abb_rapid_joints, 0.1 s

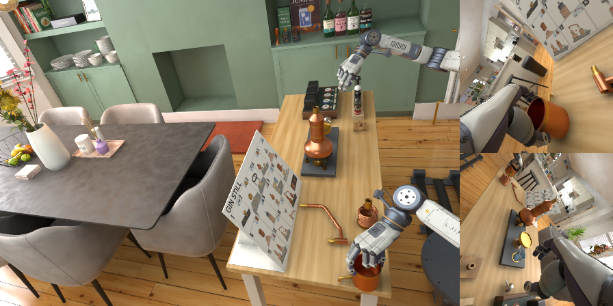R joints 38 67 -13 94 98 -76 -57, 555 -406 213, 34 -1 -94, 41 90 14, 54, tips 15 12 124, 24 81 125, 6 81 125, -10 40 66, -21 39 60. L joints 24 65 -35 123 15 -94 66, 492 422 67, 3 34 -94, -85 -49 -21, 71, tips 15 -4 125, 24 -90 126, 6 -91 125, -10 -40 65, -21 -39 59. Torso joints 564. Base. Camera 542 976 899, 36 -74 -58, -93 -29 -21
T_ROB_R: MoveAbsJ [37.8,66.7,-13.1,94.0,98.1,-76.2,-57.4], vmax, fine, tool0;
T_ROB_R: g_MoveTo 54.1;
T_ROB_R: Set_thumb [15.0,11.9,124.4];
T_ROB_R: Set_index [23.9,80.9,125.0];
T_ROB_R: Set_middle [5.9,81.2,125.3];
T_ROB_R: Set_ring [-9.8,40.2,65.9];
T_ROB_R: Set_little [-21.3,38.8,59.5];
T_ROB_L: MoveAbsJ [24.0,64.8,-34.8,123.1,14.8,-94.2,65.8], vmax, fine, tool0;
T_ROB_L: g_MoveTo 71.2;
T_ROB_L: Set_thumb [15.0,-4.2,124.7];
T_ROB_L: Set_index [23.6,-89.8,125.9];
T_ROB_L: Set_middle [6.3,-91.0,125.4];
T_ROB_L: Set_ring [-9.9,-40.1,65.0];
T_ROB_L: Set_little [-21.1,-39.1,58.7];
Set_torso [563.9];
Set_base [0.0,0.0,0.0];

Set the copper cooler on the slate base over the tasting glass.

T_ROB_R: g_MoveTo 54.5;
T_ROB_R: Set_thumb [15.1,12.0,124.4];
T_ROB_R: Set_index [23.9,81.1,125.1];
T_ROB_R: Set_middle [5.9,81.3,125.3];
T_ROB_R: Set_ring [-9.9,40.1,65.4];
T_ROB_R: Set_little [-20.5,38.9,58.7];
T_ROB_L: MoveAbsJ [24.1,64.7,-34.8,123.4,14.8,-94.5,65.8], vmax, fine, tool0;
T_ROB_L: g_MoveTo 55.1;
T_ROB_L: Set_thumb [17.0,-35.8,121.6];
T_ROB_L: Set_index [22.6,-73.6,125.8];
T_ROB_L: Set_middle [6.3,-75.7,123.4];
T_ROB_L: Set_ring [-9.9,-40.1,62.0];
T_ROB_L: Set_little [-20.1,-39.1,55.7];
Set_base [0.0,0.1,0.0];
